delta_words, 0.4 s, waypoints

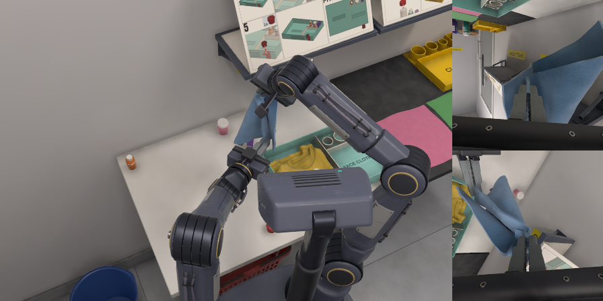R 75 845 856, -27 76 58, -80 -51 30, 4. L 87 1032 834, 52 11 84, -85 0 53, 3. Base. Camera 1274, -2 79 62, 100 2 0

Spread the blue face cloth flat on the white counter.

R left 4 down 2 away 1 ccw 2 tipright 2 close 4 L left 22 up 8 near 6 tipnear 3 tipleft 5 close 3 B500500500
